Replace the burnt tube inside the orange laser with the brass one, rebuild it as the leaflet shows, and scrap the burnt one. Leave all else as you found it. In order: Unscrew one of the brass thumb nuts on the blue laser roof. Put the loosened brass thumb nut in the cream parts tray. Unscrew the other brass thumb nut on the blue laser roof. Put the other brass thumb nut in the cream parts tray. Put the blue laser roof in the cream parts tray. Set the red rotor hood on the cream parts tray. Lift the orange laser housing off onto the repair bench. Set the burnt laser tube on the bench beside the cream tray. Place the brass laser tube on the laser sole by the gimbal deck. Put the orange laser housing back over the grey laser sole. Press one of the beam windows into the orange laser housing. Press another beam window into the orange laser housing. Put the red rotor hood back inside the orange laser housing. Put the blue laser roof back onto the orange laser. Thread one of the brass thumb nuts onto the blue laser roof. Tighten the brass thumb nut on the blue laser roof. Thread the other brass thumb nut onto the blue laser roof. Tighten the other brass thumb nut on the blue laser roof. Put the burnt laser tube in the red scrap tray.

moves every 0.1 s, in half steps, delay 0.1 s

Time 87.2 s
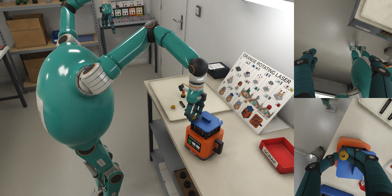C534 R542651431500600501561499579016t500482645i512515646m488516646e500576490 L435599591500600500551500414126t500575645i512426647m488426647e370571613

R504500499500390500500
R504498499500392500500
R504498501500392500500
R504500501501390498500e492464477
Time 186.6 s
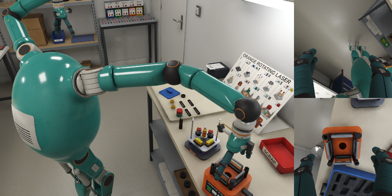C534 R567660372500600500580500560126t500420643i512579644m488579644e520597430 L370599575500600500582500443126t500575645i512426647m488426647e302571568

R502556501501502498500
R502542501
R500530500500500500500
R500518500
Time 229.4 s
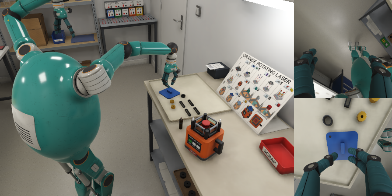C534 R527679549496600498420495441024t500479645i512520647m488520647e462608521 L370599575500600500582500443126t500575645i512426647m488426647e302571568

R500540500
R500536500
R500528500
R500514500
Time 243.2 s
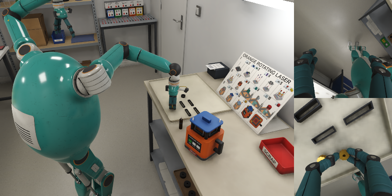C534 R529691507500600500479500402016t500484644i512517646m488516646e460609521 L370599575500600500582500443126t500575645i512426647m488426647e302571568

R501466498500496500500
R506450487500494500500
R513442470500490500500
R525434451499486502500
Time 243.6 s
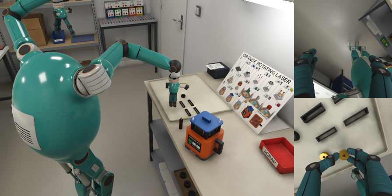C534 R530685506501600500481500402016t500484645i512517646m488516646e460605521 L370599575500600500582500443126t500575645i512426647m488426647e302571568

R532434434499482502500
R536432425500482500500
R535432423500480500500
R535432423499480502500
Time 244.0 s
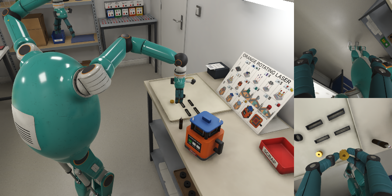C534 R536670493500600500493500400016t500484645i512517646m488516646e467597518 L370599575500600500582500443126t500575645i512426647m488426647e302571568

R537434423499480502500
R537434423498480499500
R537434423498480499500
R537436421500482500500
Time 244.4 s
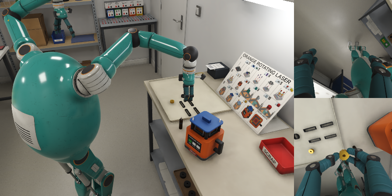C534 R544656477500600500509500400016t500484645i512517646m488516646e479588511 L370599575500600500582500443126t500575645i512426647m488426647e302571568

R538444417500482500500e553456445
R542460412500480500500
R544474406500480500500
R545488403498480499500
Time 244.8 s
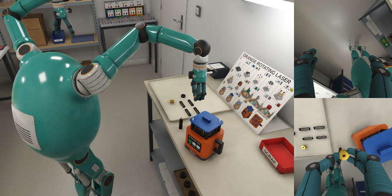C534 R552644459500600501523501403016t500484645i512517646m488516646e490579499 L370598575500600500582500443126t500575645i512426647m488426647e302570567

R547494403498480499500
R546498407500480500500
R542498412500482500500
R533500430501486498500
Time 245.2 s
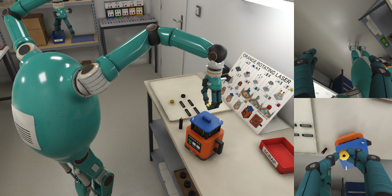C534 R562642438499600500537500407016t500484645i512517646m488516646e504578483 L370599575500600500582500443126t500575645i512426647m488426647e302571568

R523504450501490498500
R514512473
R508516488498498499500
hold
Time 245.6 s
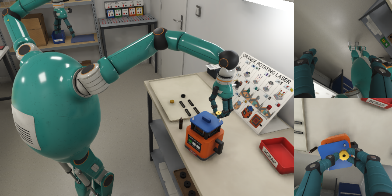C534 R567643427500600501544501410016t500484645i512517646m488516646e510579473 L370599575500600500582500443126t500575645i512426647m488426647e302571568

R500504500
hold
hold
hold
R504502501
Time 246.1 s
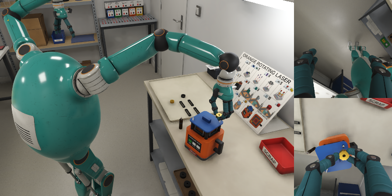C534 R568645426500600500545500411016t500484645i512517646m488516646e510580473 L370599575500600500582500443126t500575645i512426647m488426647e302571568

R507504504
R507506504
R507508504
R508508502
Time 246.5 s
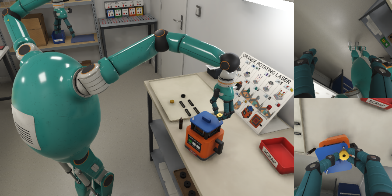C534 R569646427500600500545500411016t500484645i512517646m488516646e511581473 L370599575500600500582500443126t500575645i512426647m488426647e302571568

R508508502
R506508502
R504510501
R502510501
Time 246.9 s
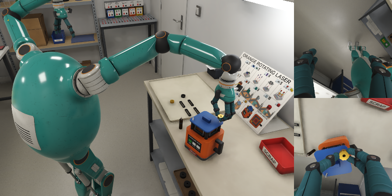C534 R570648427500600500545500411016t500484645i512517646m488516646e511582472 L370599575500600500582500443126t500575645i512426647m488426647e302571568

R499512502
R499512502
R500510500
hold
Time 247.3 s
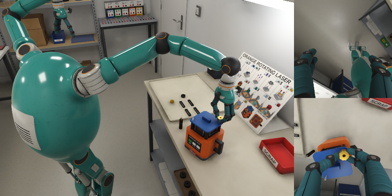C534 R570650428500600500545500411016t500484645i512517646m488516646e512583472 L370599575500600500582500443126t500575645i512426647m488426647e302571568

hold
R502500499501546498500
R502500499501590498500
R502500499500608500500
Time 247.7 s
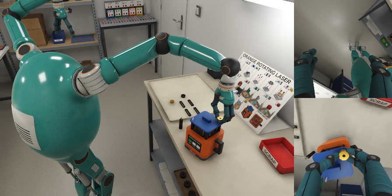C534 R570650428500600500533500406016t500483645i512517646m488516646e512584473 L370599575500600500582500443126t500575645i512426647m488426647e302571568

R502500499500610500500
R502500499500610500500
R502500499501608498500
R503500497501610498500
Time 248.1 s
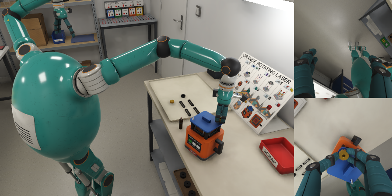C534 R571650428500600500455500411016t500483645i512517646m488516646e513588474 L370599575500600500582500443126t500575645i512426647m488426647e302571568

R501500496500610500500
R501500496500610500500
R501500496500610500500
R499500496500610500500
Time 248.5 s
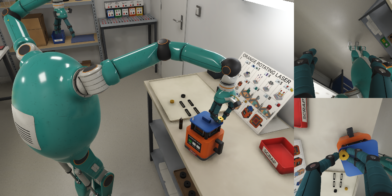C534 R571651427500600500404500471016t500483645i512517646m488516646e513592474 L370599575500600500582500443126t500575645i512426647m488426647e302571568

R499500498500610500500
R499500498500610500500
R499500498500610500500
R499500498501610498500
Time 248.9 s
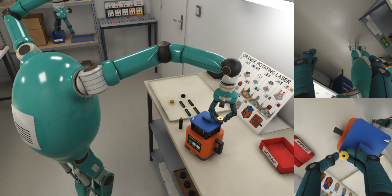C534 R571651427500600500413500550016t500483645i512517646m488516646e514595474 L370599575500600500582500443126t500575645i512426647m488426647e302571568

R497500497501608498500
R496500499500608500500
R498500499500610500500
R498500499500610500500
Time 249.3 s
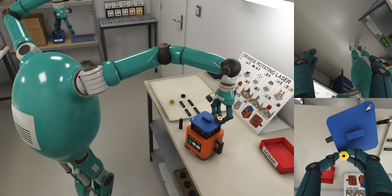C534 R571651427501600500476500597016t500483645i512517646m488516646e514597475 L370599575500600500582500443126t500575645i512426647m488426647e302571568

R498500499500610500500
R498500501500610500500
R498500501500610500500
R498500501501610498500
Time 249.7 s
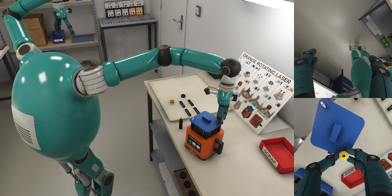C534 R570651427500600500554500584016t500483645i512517646m488516646e514599475 L370599575500600500582500443126t500575645i512426647m488426647e302571568

R499500502501608498500
R499500502500608500500
R499500502500610500500
R499500502501610498500
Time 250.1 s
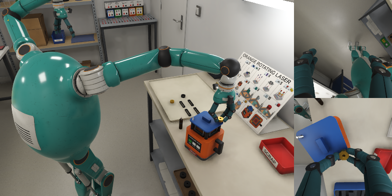C534 R570651427500600500598500519016t500483645i512517646m488516646e514600475 L370599575500600500582500443126t500575645i512426647m488426647e302571568

R501500502501602498500t500507498i500495499m500495499
R502500501500564500500t500502499i500498499m500498499
R500500500500524500500t500499500i500501500m500501500
R500500500t500498500i500502500m500502500
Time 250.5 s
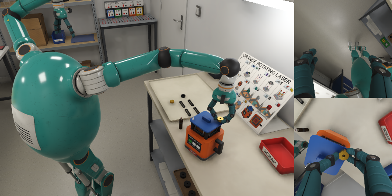C534 R570651427500600500589500453017t500483645i512517646m488516646e514601475 L370599575500600500582500443126t500575645i512426647m488426647e302571568

Rt500497500i500504500m500503500
Ri500503500
Ri500502500m500502500
Rt500498500m500502500
Rm500502500
Ri500501500
Rt500499500
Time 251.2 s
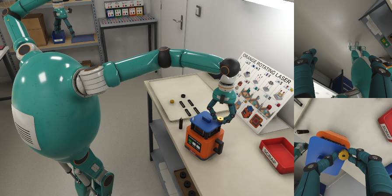C534 R570651427500600500588500452026t500478645i512521646m488521646e514601476 L370599575500600500582500443126t500575645i512426647m488426647e302571568

Rm500501500
hold
R500500500500494500500i500501500
R500500500500456500500
R501500498499414502500
R501500498499392502500
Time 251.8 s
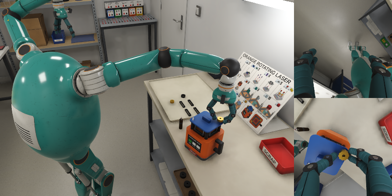C534 R570651427501600500593499464027t500477645i512522646m488522646e514601476 L370599575500600500582500443126t500575645i512426647m488426647e302571568

R501500498500388500500
R501500498500390500500
R501500498499390502500
R501498498499390502500
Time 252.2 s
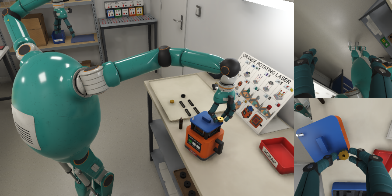C534 R570651427501600500591500542027t500477645i512522646m488522646e514599475 L370599575500600500582500443126t500575645i512426647m488426647e302571568

R501498498500388500500
R502500501500388500500
R502500501499390502500
R502500501499390502500
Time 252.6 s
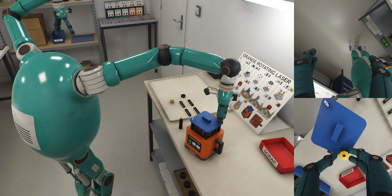C534 R571651427501600500531500595027t500477645i512522646m488522646e514598475 L370599575500600500582500443126t500575645i512426647m488426647e302571568

R502500501500390500500
R502500501500388500500
R502500501500388500500
R502500501499390502500
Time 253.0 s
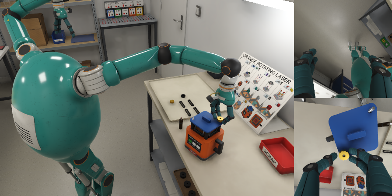C534 R571651427500600500451500587027t500477645i512522646m488522646e514596474 L370599575500600500582500443126t500575645i512426647m488426647e302571568

R499500502499390502500
R499500502500388500500
R500498500500388500500
R500498500500390500500
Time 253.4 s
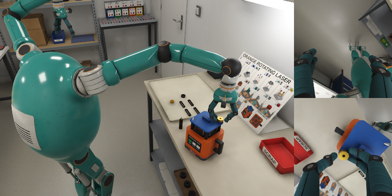C534 R571651427500600500403500524027t500477645i512522646m488522646e514593474 L370599575500600500582500443126t500575645i512426647m488426647e302571568

R501500502500390500500
R499500502500390500500
R499500502500390500500
R498500501500388500500
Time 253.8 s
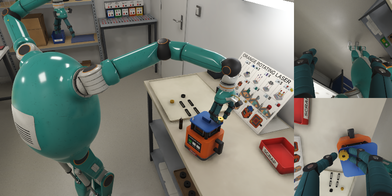C534 R571650427500600500416501445027t500477645i512522646m488522646e513590474 L370599575500600500582500443126t500575645i512426647m488426647e302571568

R498500501499388502500
R500498500498390501500e498490499
R500500500500390500500t500504500i500497500m500497500
R498500501500388500500m500496500
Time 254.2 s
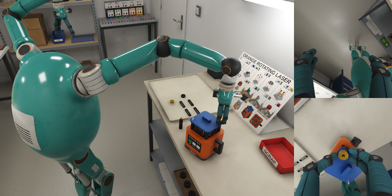C534 R571650427500600500483500401027t500477645i512522646m488522646e513587473 L370599575500600500582500443126t500575645i512426647m488426647e302571568

R498498499500396500500t500504500
R499500498500434500500t500504500i500496500m500496500
R501500498500484500500t500499500m500496500
R500500500500542500500t500499500
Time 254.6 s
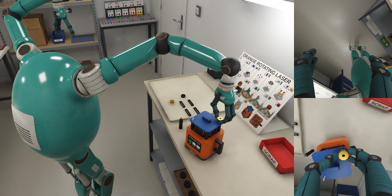C534 R570650427501600500550500413021t500481645i512519646m488518646e512583472 L370599575500600500582500443126t500575645i512426647m488426647e302571568

R502500501500588500500t500502499i500501500m500499500
R502502501500608500500t500507498i500498500m500497499
R502500501500610500500t500511497i500496499m500494498
R502500499500610500500t500512496i500494498m500492497
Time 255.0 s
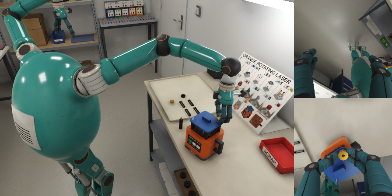C534 R571650427500600500500500400020t500481645i512518646m488517647e512586473 L370599575500600500582500443126t500575645i512426647m488426647e302571568

R502500499501612498500i500494498m500491497
R501500498501612498500i500493498
R501500498500610500500
R501500496500610500500
